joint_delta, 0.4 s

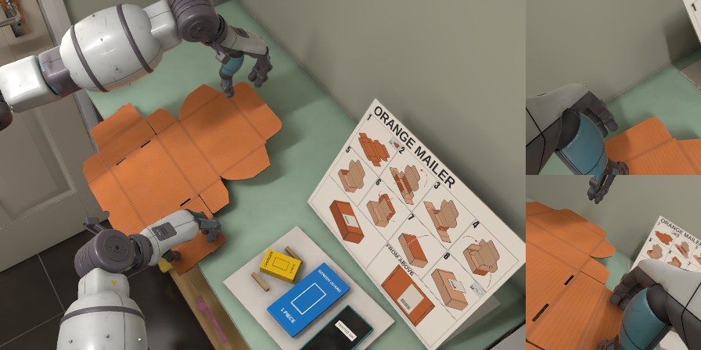R joints 21 38 -46 115 -13 -69 73, 597 -165 826, 30 -1 -95, 93 -22 30, 62, tips 22 16 153, 30 99 155, 6 99 154. L joints 65 1 -34 55 19 -75 18, 905 -27 987, -9 3 -100, -98 17 9, 53, tips 22 -21 153, 30 -94 155, 6 -95 154. Torso joints 563. Base. Camera 259 -704 1932, 42 40 -81, 69 -73 0

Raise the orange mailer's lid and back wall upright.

R450493492485311563590501t499500500i500500500m500500501 L623435432277619538454499t500500500i500500500m500500500 B500500500
